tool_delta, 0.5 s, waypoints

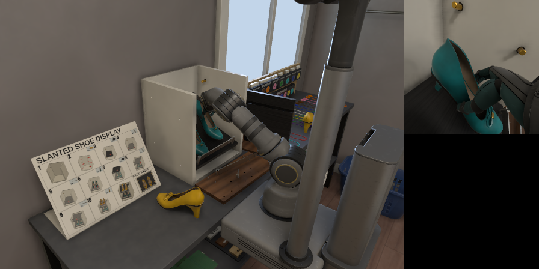R 24 562 1309, -40 85 35, 65 0 76, 48, tips 12 8 105, 20 68 105, 5 69 105. Base. Camera 773, 1 45 89, 100 -2 0

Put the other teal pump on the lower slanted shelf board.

R499498504500500501485t502525496i499487498m500487497 B500500500
